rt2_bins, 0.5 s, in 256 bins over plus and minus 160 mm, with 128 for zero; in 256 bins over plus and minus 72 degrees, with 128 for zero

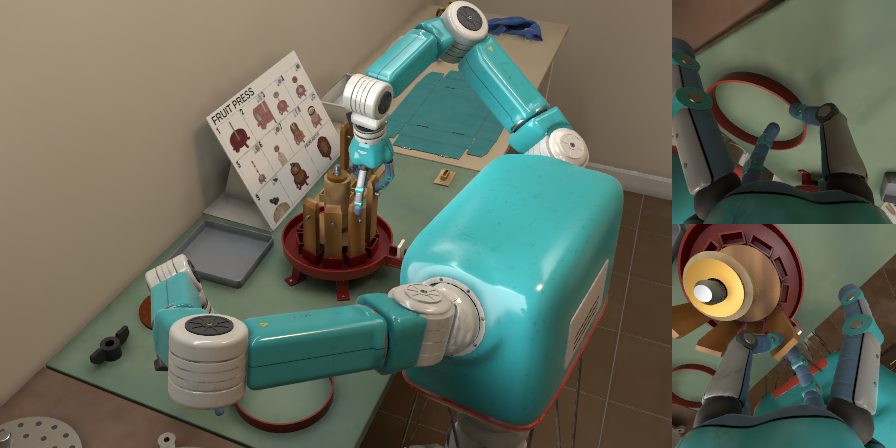R 345 -68 1003, 4 -20 -98, -98 -18 0, 5, tips 0 -10 121, 75 0 122, 0 9 122, -75 0 121. L 369 352 833, -29 -18 -94, 79 52 -34, 20, tips 0 17 123, 96 0 108, 0 -16 123, -93 0 111. Base. Camera -257 950 1760, 45 -67 -59, -83 -56 0

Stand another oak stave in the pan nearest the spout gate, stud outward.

0 127 128 120 127 129 127 255 128 128 128 128 128 128 128 128 128 128 128 128 128 128 128 128 128 128 215 128 128 128 128 128 128 128 128 128 128 128 128 128 128 128
